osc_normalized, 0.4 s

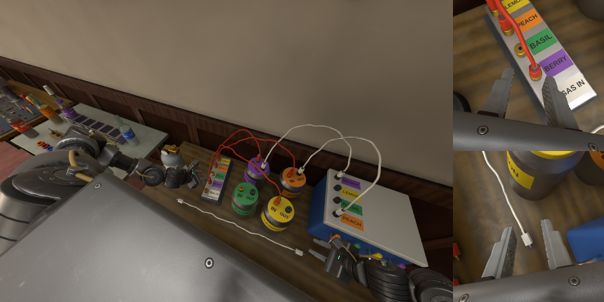R 344 -218 951, 27 46 -85, 96 -14 23, 31. L 423 350 896, 63 -13 -76, -46 -86 -23, 35. Base. Camera 116 35 1610, 56 30 -77, 47 -88 0

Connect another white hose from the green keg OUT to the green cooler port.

[-0.311, -0.442, -0.217, -0.358, -0.057, 0.158, 0.44, -0.522, -0.295, -0.062, 0.198, 0.251, -0.166, 0.36, 0.000, 0.000, 0.000]
